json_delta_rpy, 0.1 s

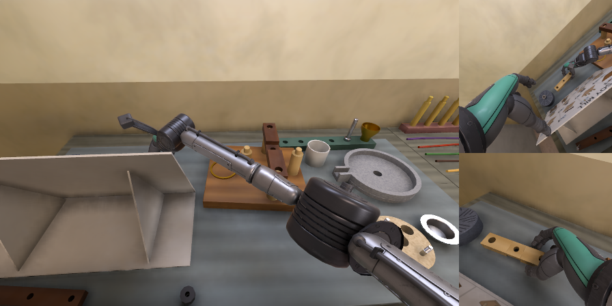R 640 190 38, -7 45 -89, 99 10 -3, 47, tips 15 16 125, 24 78 126, 7 78 125, -10 40 66, -21 39 59. L 442 350 400, 0 0 -100, -99 17 0, 96, tips 15 12 123, 24 -105 124, 6 -106 125, -10 -40 66, -21 -39 60. Base. Head -4 29. Camera 170 -6 456, 77 -6 -64, -7 -100 1

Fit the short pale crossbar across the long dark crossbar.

{"right": {"position": {"x": 0.0, "y": -0.1, "z": -2.1}, "grip": 0.40, "thumb": {"thumb_x": 0.0, "thumb_y": 1.1, "thumb_z": 0.0}, "index": {"index_x": 0.0, "index_y": -1.7, "index_z": 0.0}, "middle": {"middle_x": 0.0, "middle_y": -1.2, "middle_z": 0.0}}}
